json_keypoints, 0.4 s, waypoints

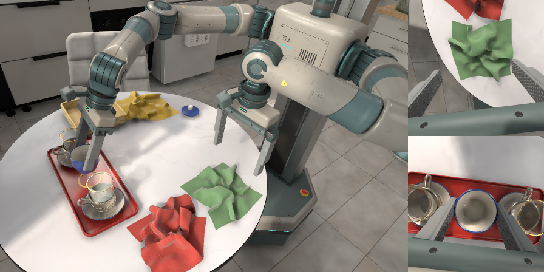R 877 -153 837, 37 -5 -93, -14 -99 0, 71. L 599 149 917, 0 -1 -100, 0 -100 1, 128. Camera 1058 428 1409, -58 -50 -64, -72 69 11
{"right": {"points": [832.0, -147.2, 947.9, 882.8, -108.3, 836.6, 870.5, -198.3, 836.7]}, "left": {"points": [599.0, 150.1, 1036.9, 599.3, 75.2, 917.5, 598.8, 223.2, 916.4]}}

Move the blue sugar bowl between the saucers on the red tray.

{"right": {"points": [834.3, -147.3, 918.3, 884.0, -109.5, 806.8, 871.6, -196.6, 806.4]}, "left": {"points": [598.2, 150.1, 1036.9, 598.9, 75.3, 917.5, 598.9, 223.3, 916.4]}}
